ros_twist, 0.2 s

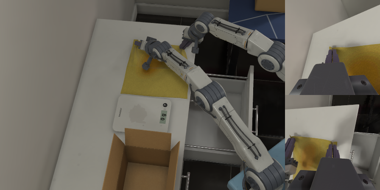R 943 11 471, 39 11 -91, -63 -69 -36, 2. L 1077 158 475, 80 -3 -60, -43 -72 -55, 2. Camera 32 790 1990, 46 -27 -85, -59 -81 -6

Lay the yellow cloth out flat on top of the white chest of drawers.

right_twist: {linear: {x: 0.017, y: -0.015, z: 0.001}, angular: {x: 0.00, y: 0.00, z: 0.00}}
right_gripper: {position: 0.000}
left_twist: {linear: {x: 0.012, y: -0.017, z: -0.002}, angular: {x: 0.00, y: 0.00, z: 0.00}}
left_gripper: {position: 0.000}
